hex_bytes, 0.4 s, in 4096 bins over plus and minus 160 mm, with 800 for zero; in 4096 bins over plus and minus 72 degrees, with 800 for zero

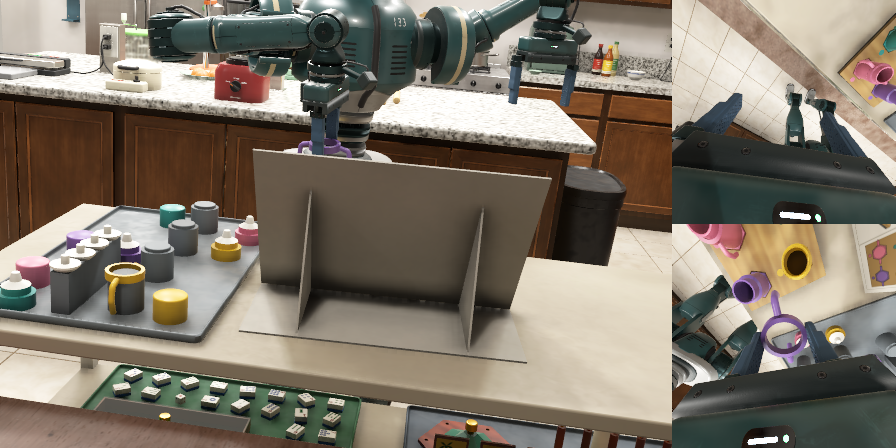R 2 277 1393, 4 99 12, -35 13 -93, 57. L 430 184 1576, 0 100 0, -96 0 -29, 110. Base. Camera 494, 2 29 96, 100 -8 0

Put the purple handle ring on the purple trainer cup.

A3E5028BE81F7C76CE934800800800800800800000800800800
